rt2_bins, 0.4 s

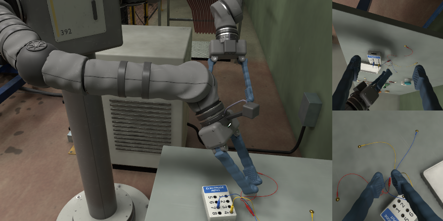R 787 64 83, 62 15 -77, 36 -92 11, 15. L 584 202 157, 51 -40 -76, 63 78 1, 101. Camera 1034 -351 553, -68 51 -53, 60 80 -1

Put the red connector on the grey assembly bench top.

0 133 127 102 140 137 98 224 128 128 128 128 128 128 47
